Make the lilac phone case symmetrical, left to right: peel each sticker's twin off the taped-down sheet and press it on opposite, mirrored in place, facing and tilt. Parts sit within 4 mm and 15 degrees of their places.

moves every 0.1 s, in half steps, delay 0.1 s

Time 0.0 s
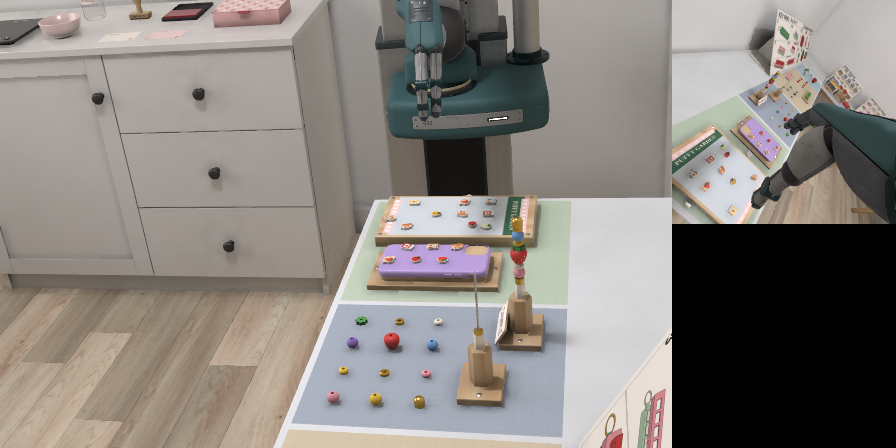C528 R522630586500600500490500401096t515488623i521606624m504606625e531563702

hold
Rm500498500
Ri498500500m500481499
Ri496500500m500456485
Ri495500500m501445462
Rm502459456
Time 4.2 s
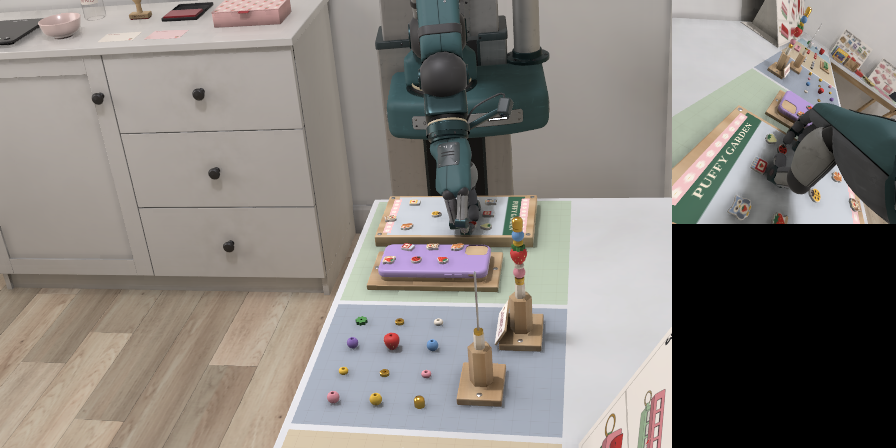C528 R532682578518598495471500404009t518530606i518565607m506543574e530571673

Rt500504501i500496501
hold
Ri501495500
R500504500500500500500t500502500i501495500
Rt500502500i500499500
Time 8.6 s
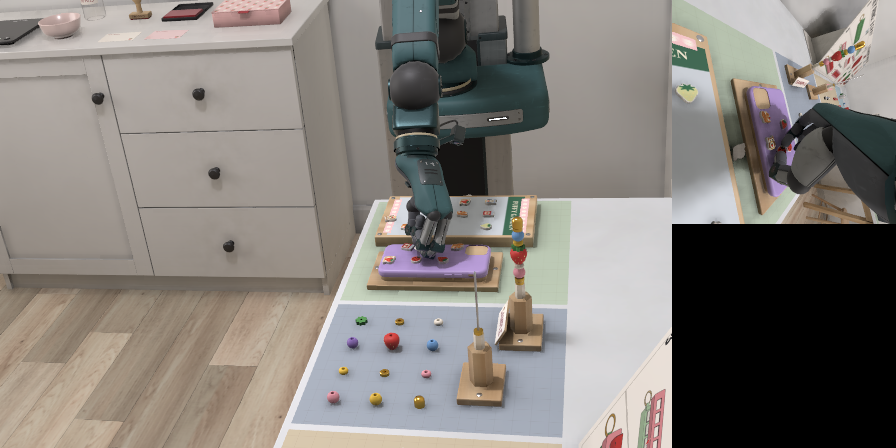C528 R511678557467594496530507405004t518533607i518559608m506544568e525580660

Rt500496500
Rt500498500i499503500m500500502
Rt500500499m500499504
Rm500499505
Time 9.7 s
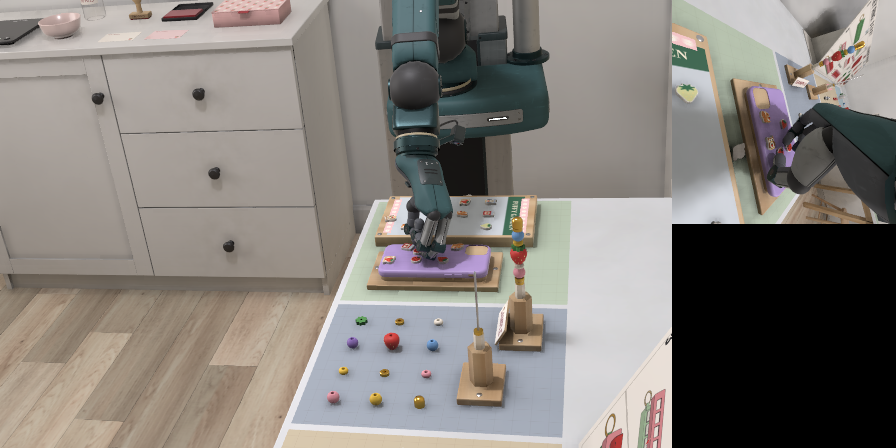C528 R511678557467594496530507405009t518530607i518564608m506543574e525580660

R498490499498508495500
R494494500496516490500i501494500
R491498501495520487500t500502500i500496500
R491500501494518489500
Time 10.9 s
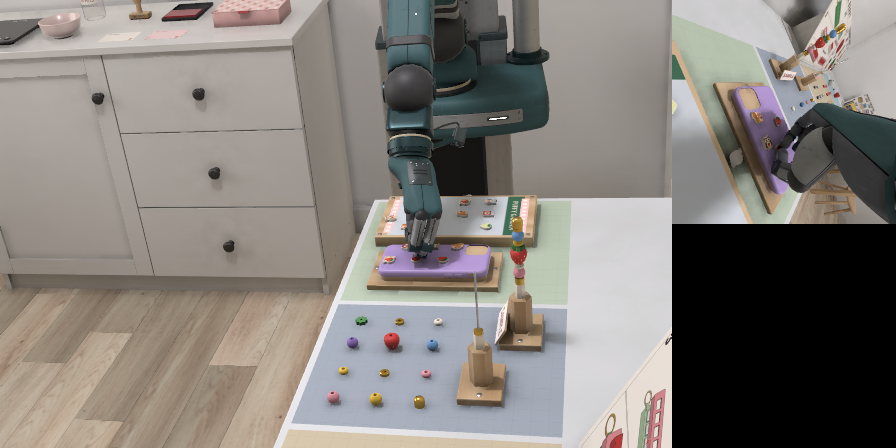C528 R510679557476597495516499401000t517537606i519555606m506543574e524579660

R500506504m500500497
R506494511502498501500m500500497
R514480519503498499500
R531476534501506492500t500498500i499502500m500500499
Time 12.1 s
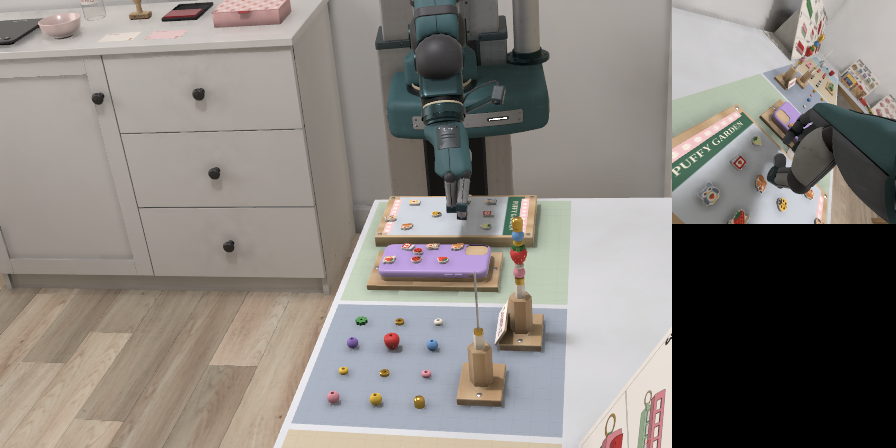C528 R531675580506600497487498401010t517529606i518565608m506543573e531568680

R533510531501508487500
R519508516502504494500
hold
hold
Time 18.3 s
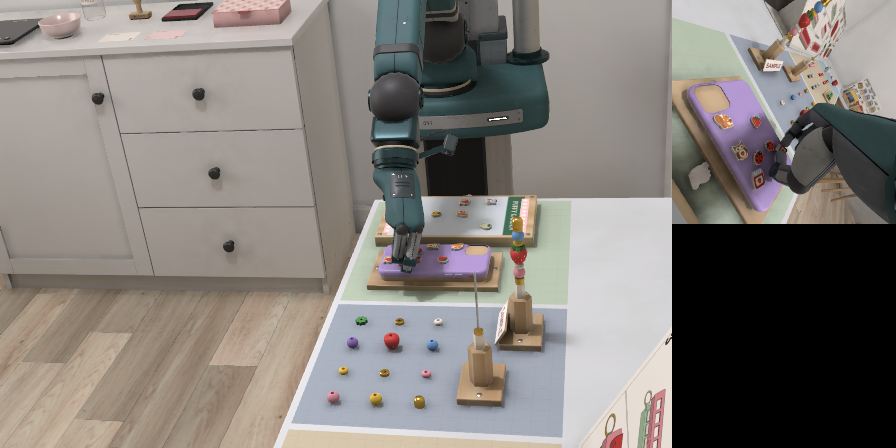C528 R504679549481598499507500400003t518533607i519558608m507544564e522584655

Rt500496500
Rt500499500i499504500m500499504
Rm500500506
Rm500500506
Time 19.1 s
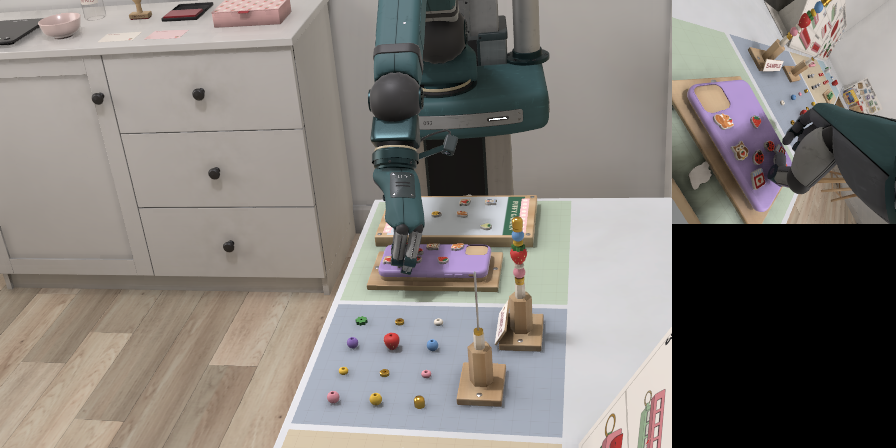C528 R505679549481598499507500400008t518531607i518563608m507543574e522584655

R499490502500502500500t500505500i501495500
R497490501500508496500
R498494499500514489500i501495500
R497498501499518487500i500496500
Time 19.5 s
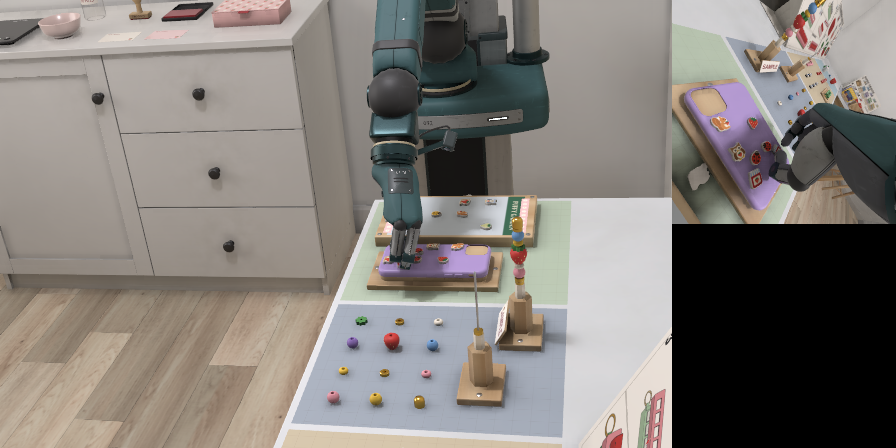C528 R504677549485599500502500400001t518535607i519559608m507544574e522584655

R497500501499518487500t500501500
R497504501499512491500t500501500
R497510501t500502500
R500514500t500500499i500498499
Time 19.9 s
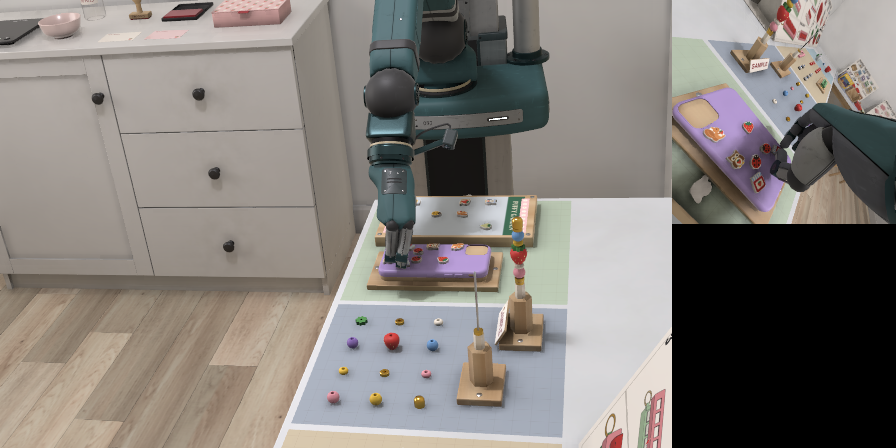C528 R504678550491600500493500400000t518537607i519556608m507544574e521584655

R500516500t500502500i500500499
hold
Rt500501499i500499500
Rt500502499i500497500m500500497
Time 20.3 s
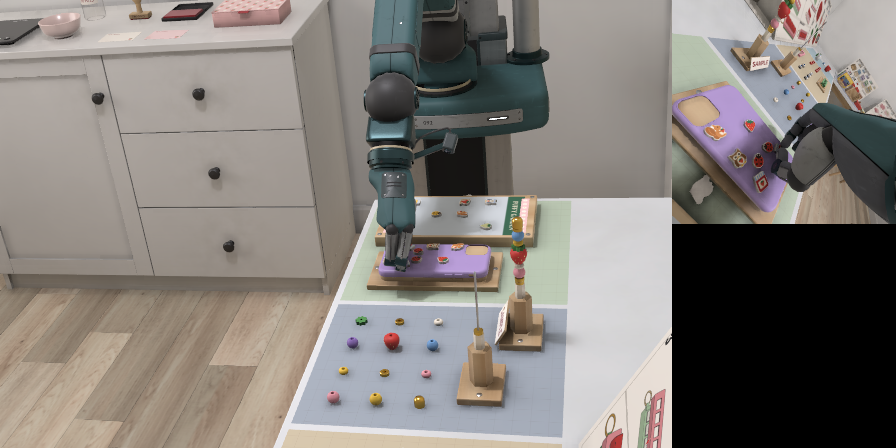C528 R504679550491600500493499400000t518538606i519556607m507544574e521584655

hold
R500506504m500500497
R506492511m500500497
R512478522i500499500
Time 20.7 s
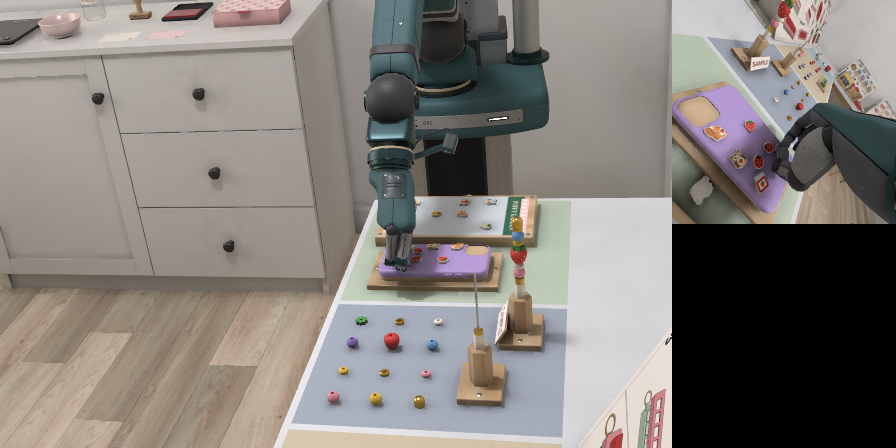C528 R505679550491600500493500400000t518539605i519553607m507544570e522584655

R526476547499506493500t500498500i500502500m500500499
R537486569497516486500t500493502i499508501m500500502
R536494564496518483500t500490502i499511501m500499504
R527498550495516485500t500491502i499509501
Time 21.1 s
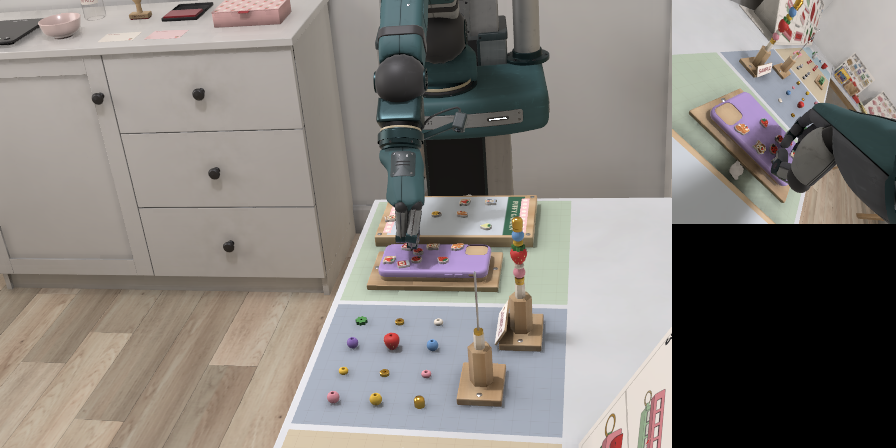C528 R511675562499600498485498401003t518534607i518560607m507543571e524576665

R523500540497516486500t500495500m499500503
R521500539497516486500
R521500539497514486500t500500499
R522500537496514488500
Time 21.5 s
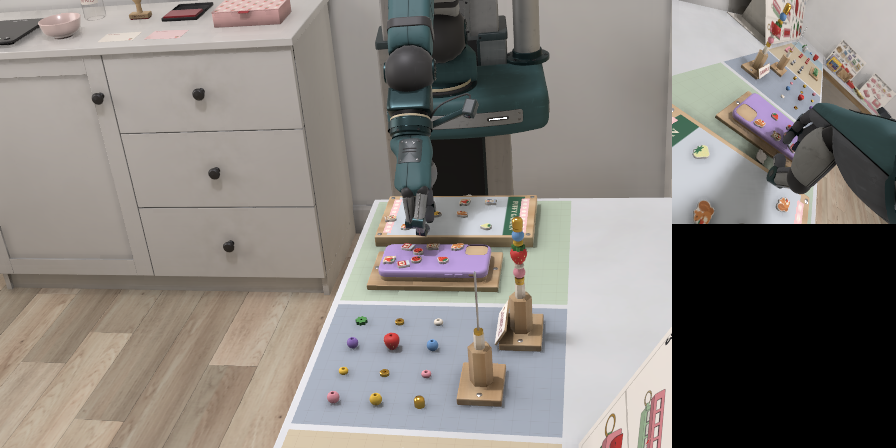C528 R516675570508600495473497404010t518529606i518565608m506543574e526572672

R522502537497514486500
R523502540497516486500
R530500553497518481500
R537502567496520479500
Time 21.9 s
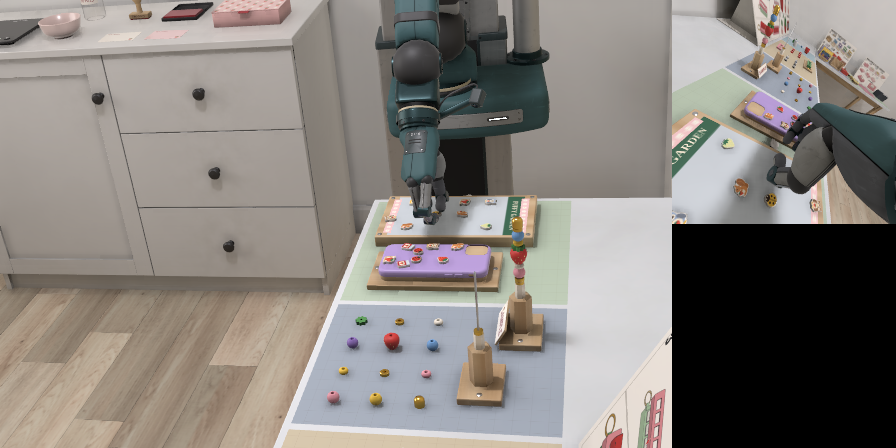C528 R521676579519598490462498408010t518529606i518565608m506543574e528569679

R533506561496516483500
R526510543498510488500
R515508521
hold
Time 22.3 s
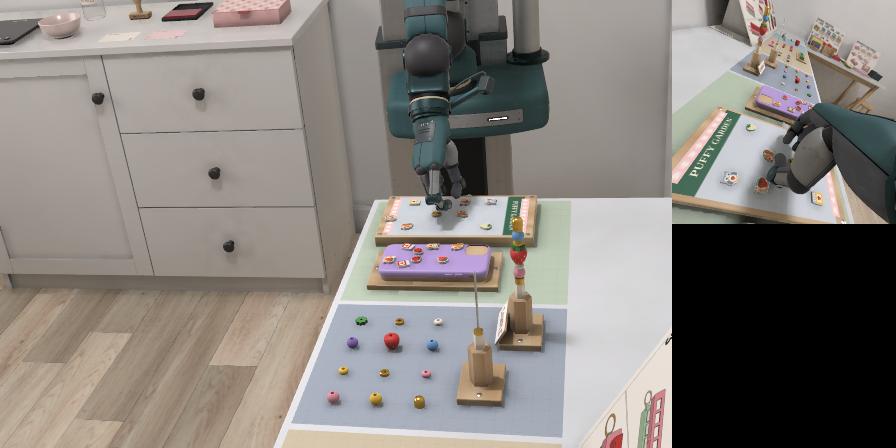C528 R527677588526595486454500411010t518529606i518565608m506543574e529566685

hold
hold
hold
R508508497498500499500
R514516493499500497500
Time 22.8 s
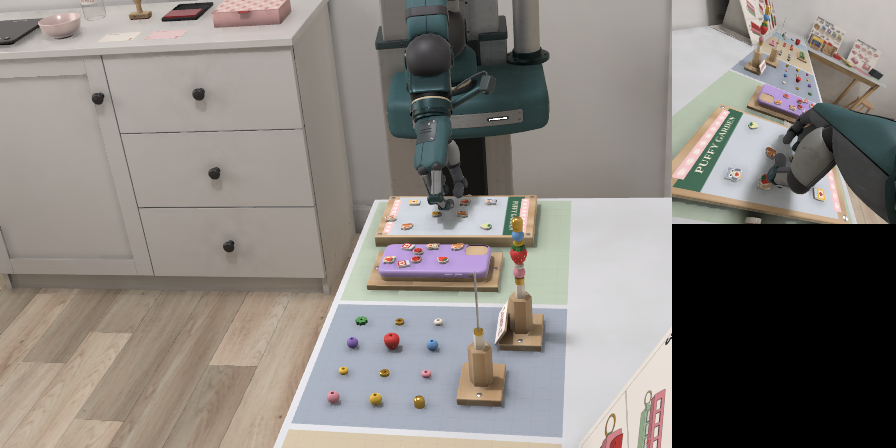C528 R527677588526596487454500411010t518529606i518565608m506543574e529566685

R514522493499500497500
R507522494
R503518499
R500512500
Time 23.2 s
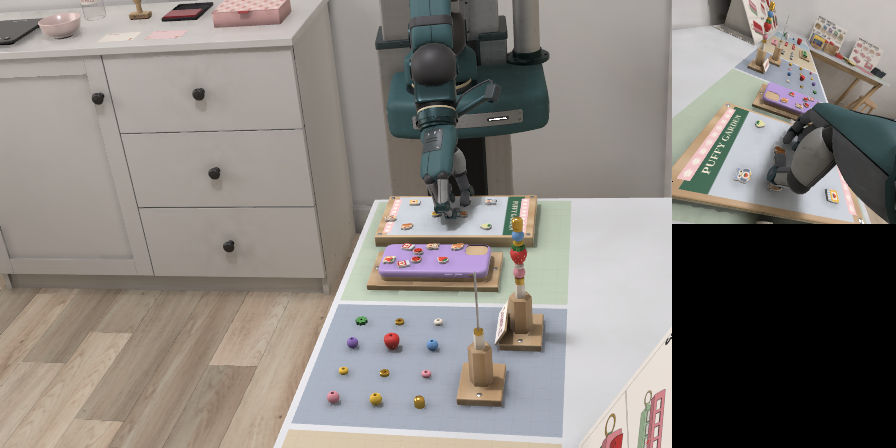C528 R529681587528595486454500411010t518529606i518565608m506543574e529568681

R500508500
R500504500
hold
R500504500t500504501i500495500
hold
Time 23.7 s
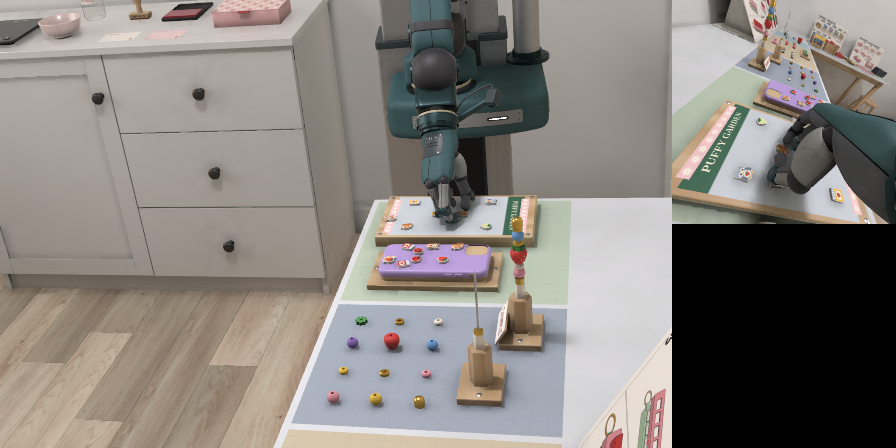C528 R530682587528595486454500411010t518529606i518565608m506543574e529568680

Rt500504500i500495500
Rt500504500i501495500
Ri501495500
Ri500500499
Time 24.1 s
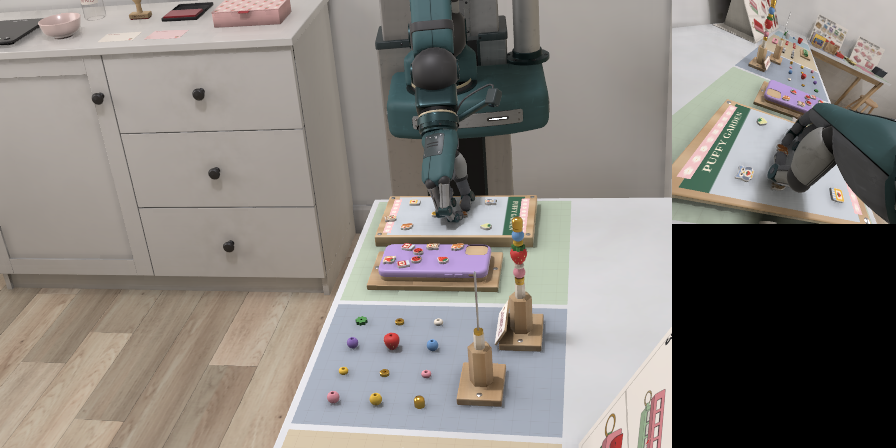C528 R530682587528595486454500411003t518533607i518559608m506543574e529568680

Rt500499499i500499499
Rt500501498i501496498m500500498
Rm501500497
Ri500496499
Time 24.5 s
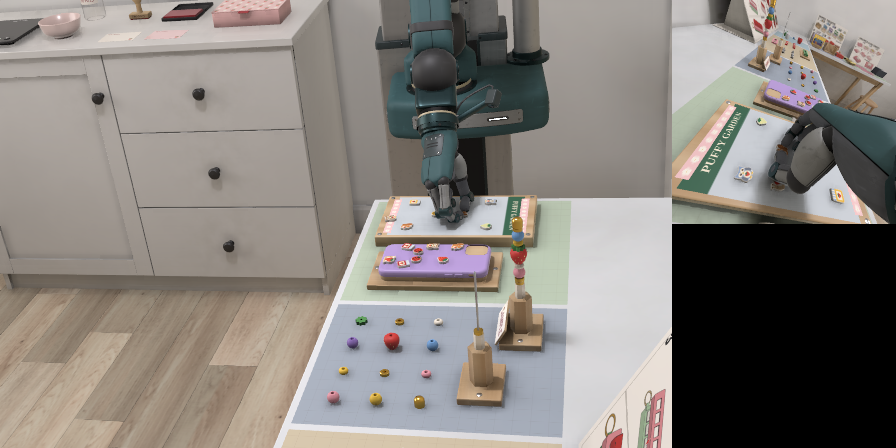C528 R529682587528595486454500411003t518533606i519559608m506543572e529568680

Rt500502499m500500497
Rm500500497
Rt500502499m500500497
R499502502m500500497
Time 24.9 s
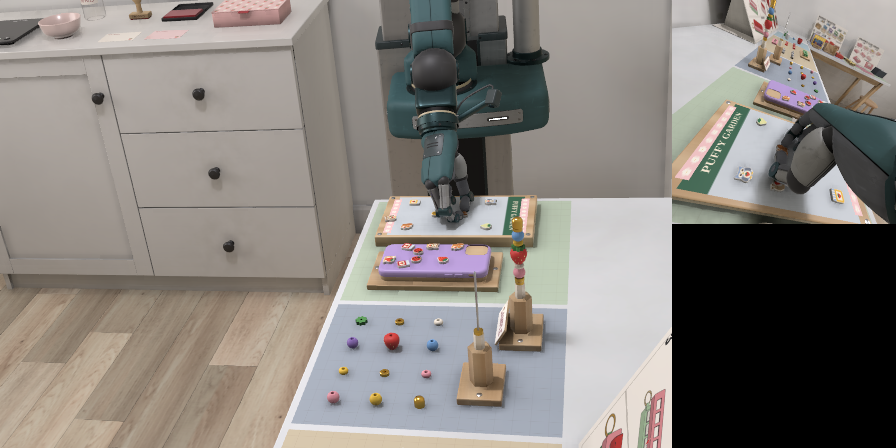C528 R529682587528595486455500411003t518533606i518559608m507543568e529568680

R499492502
R499478497m500500497
R496466477m500501498
R491466453t500500499i501497499m500501500
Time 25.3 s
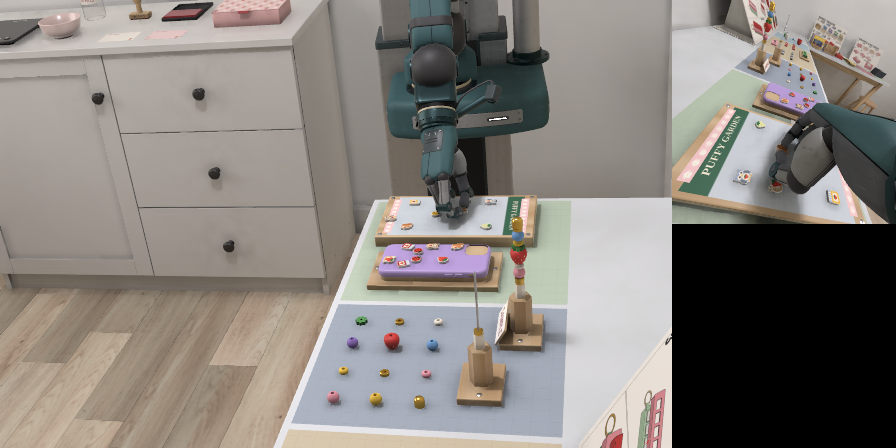C528 R529678585528595486454500411003t518533606i518559608m506544565e530567682

R487478426m500500502
R482490406502500501500
R481500397501500503500i500498499m500500502
R480500395
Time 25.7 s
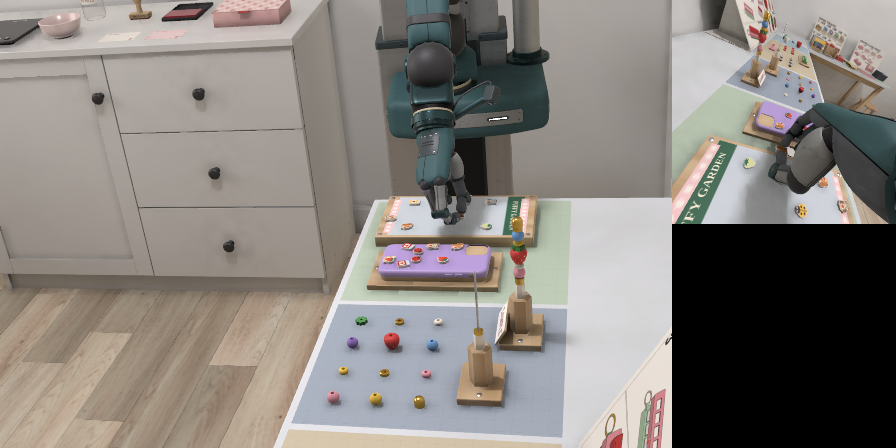C528 R526676567527595487455501411003t518533606i519558608m506544567e528572671

R482500402
R482502411499500502500t499502499
R486506429t500503499i501496498m500500499
R489508452
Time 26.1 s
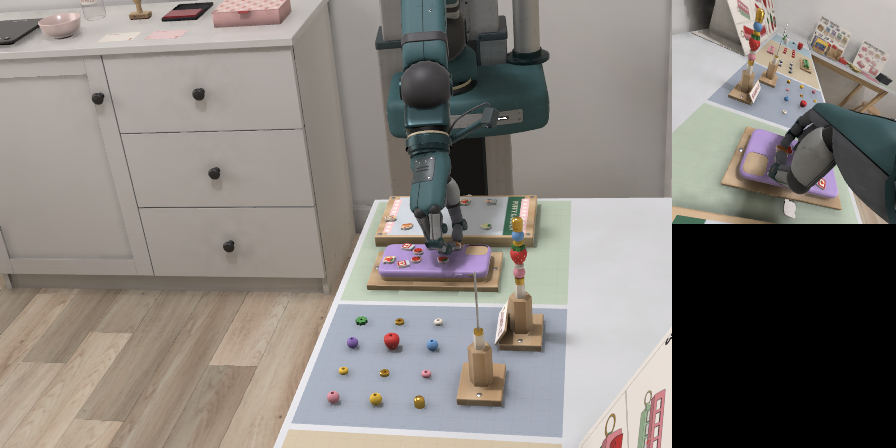C528 R523676549526596488455501411003t518533606i518558608m506544568e527581658

R495504476t500503499m500500498
Rt500502499i500497498
R500500500i500497499m499500500
Rm500500501
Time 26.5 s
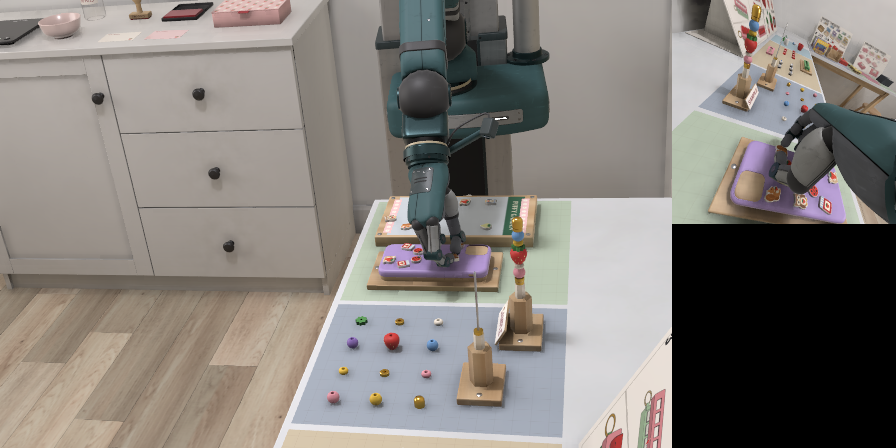C528 R522677546526596487455500411003t518533607i518558608m506544566e526583656

Rm500500502
R500504500498502499500
R498506499497504497500
R498508499498506495500
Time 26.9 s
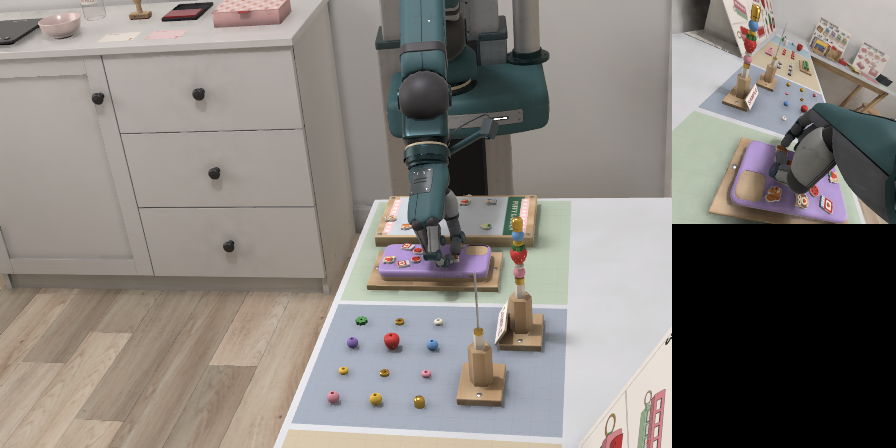C528 R522677546527595486453500412003t518533607i518558608m506544568e526583656

R500508500498506495500
R500508500497504497500
R500508500499502497500t500501499i500498499
R500506500i500499500
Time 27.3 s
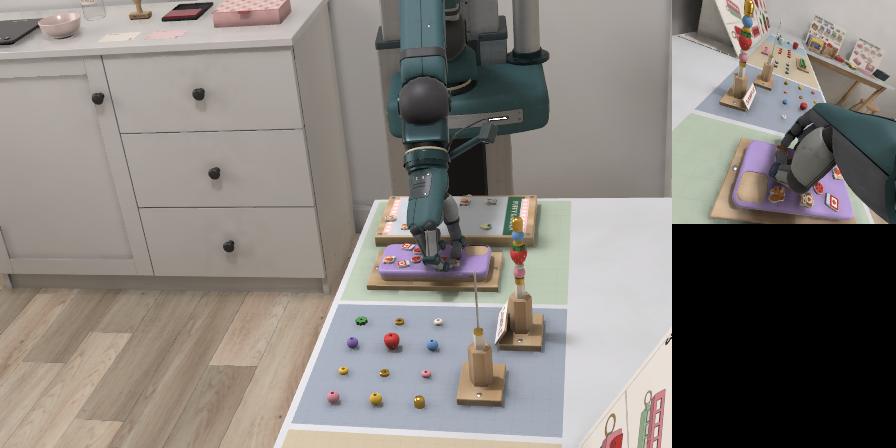C528 R522679545529594484450500413003t518533607i518558608m506544568e526584655

Rt500499500i500501500
Rt500496502i500503500
Rt500496500i500504499
Rt500499500i499504500m500500502
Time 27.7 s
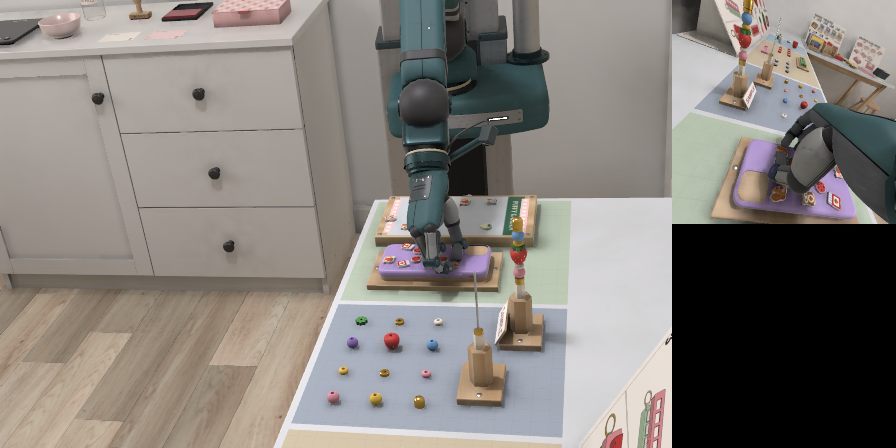C528 R522679545529594484450500413007t518530608i518561608m506544568e526584655

Rt500501499m500500504
Ri500501500m500500505
Rm500500502
Rm500500502
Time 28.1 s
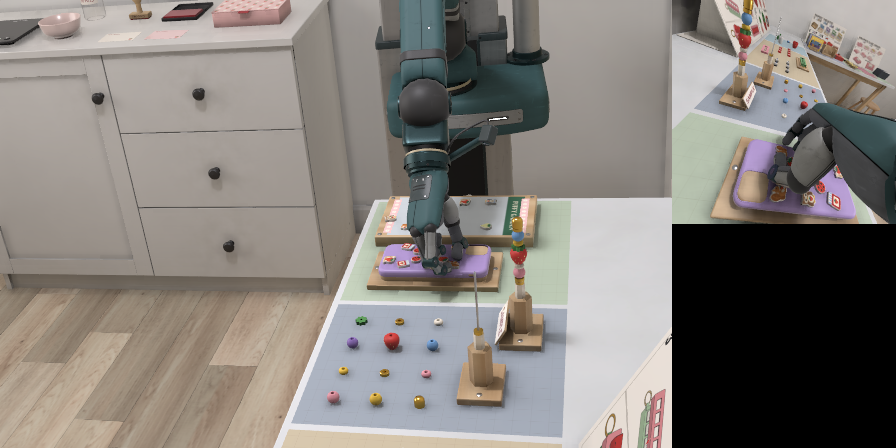C528 R522679545529594484450500413008t518531607i518563608m506544573e526584655

Rm500500502
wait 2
R500494500
R500490500t500505500i501494500
R500488500502492505500
R500494500506484511500i500494500
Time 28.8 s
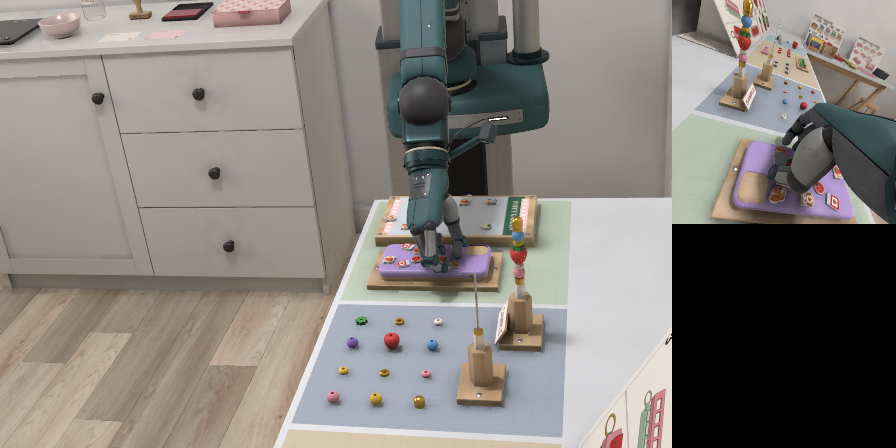C528 R522678545529594484451500413004t518533607i519560608m506544574e526583655

R501496498507482514500
R502500501507482514500t500501500
R502504501503488508500t500501500
R502508501t500498499i500499499
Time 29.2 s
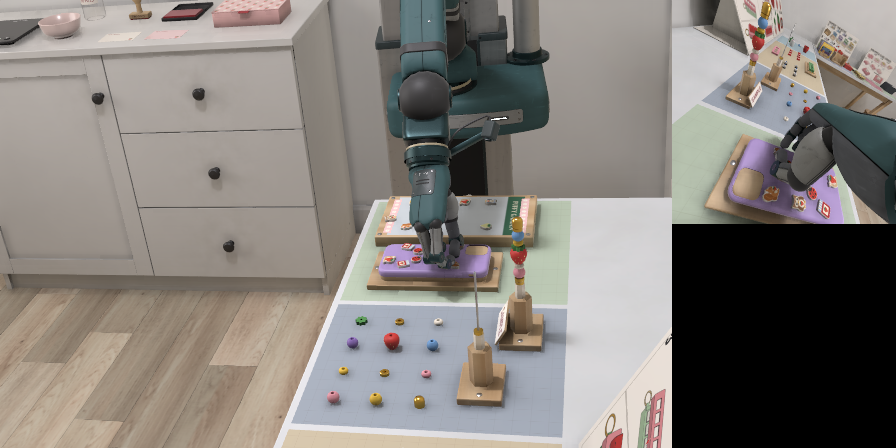C528 R522678546521597492462500407000t518536607i518557608m506544574e526584655

R500514500t500500498i501497498m500500499
R500516500500500500500t500502500i500499500m500500501
Rt500501500i500498500m500500499
R500510500t500502500i500497499m500500497
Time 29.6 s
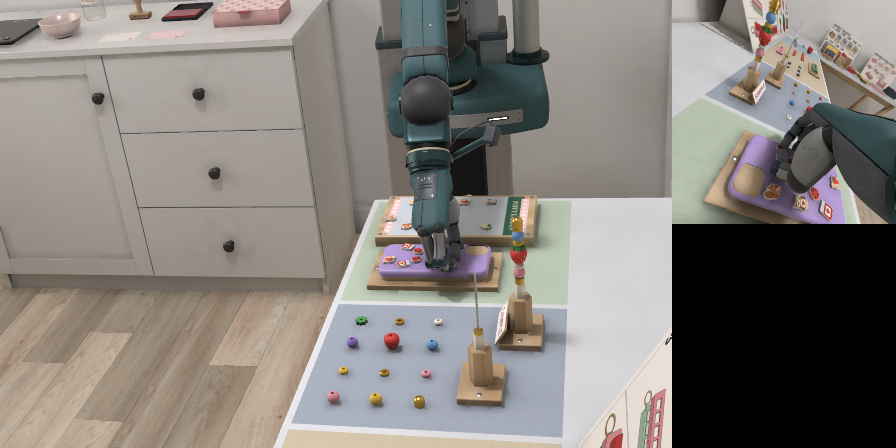C528 R522679546521597491463500407000t518537605i519555607m506544574e526585654

hold
Rt500502500m500500497
R499506502t500502500m500500497
R497494507m500500497
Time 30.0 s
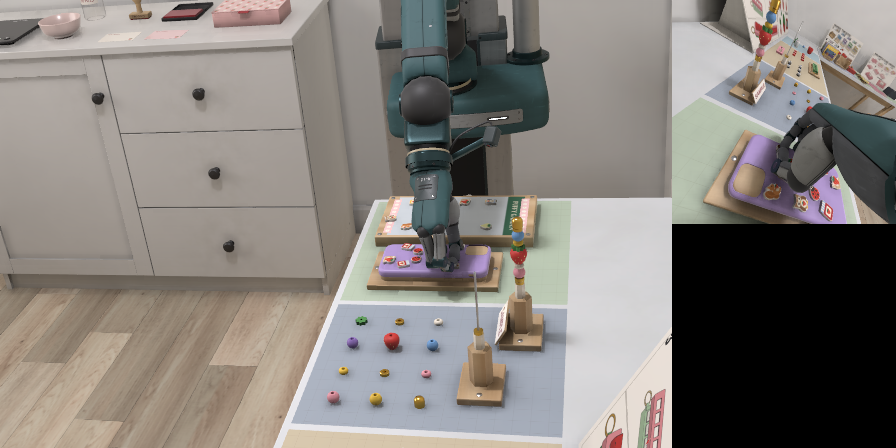C528 R522680546520597491463500407000t518538604i519553606m507544570e526585654

R491480516500502500500
R482476538499506497500t500498501i500503501m500499500
R471482560497512497500t500494501i499508501m500500502
R462492577497518492500t499490503i498511501
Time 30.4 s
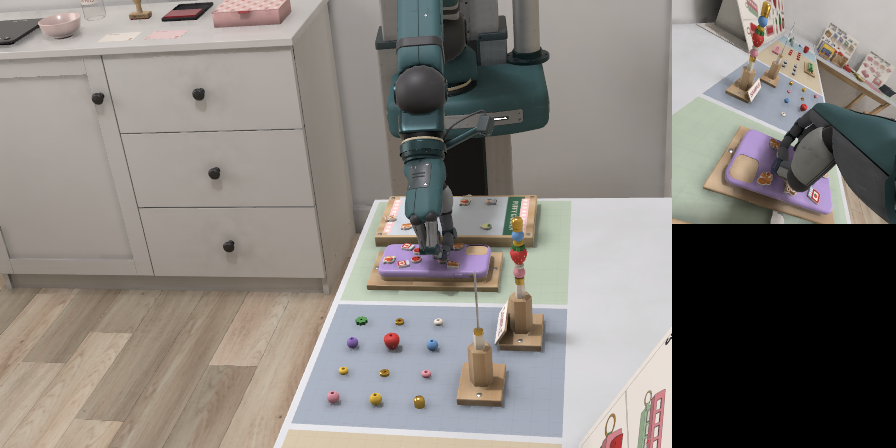C528 R519676553521597490459499409000t518537605i519556607m507543569e526579660

R456498586495522491500t499492501i498509501m500500502
R455500590494526489500m500500502
R455502590493528486500i500502500m500500504
R455502590493530486500
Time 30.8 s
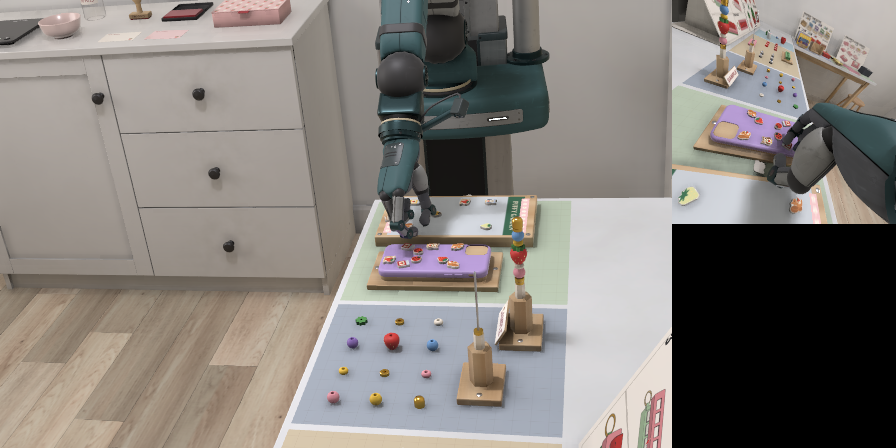C528 R510676571526594480443499418010t517529606i518564608m507543572e524571673

R456502588492528488500
R456500581493526491500
R462502571495522491500
R471506555498516495500
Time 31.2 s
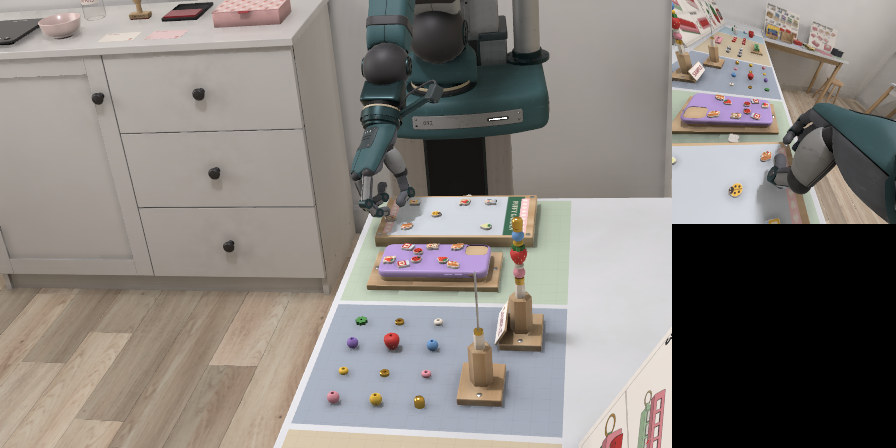C528 R502676587529591470428499430010t517529606i518565608m507543574e524567684

R479510537499510497500
R486508518501506498500
R495504507
R499500502500500500500
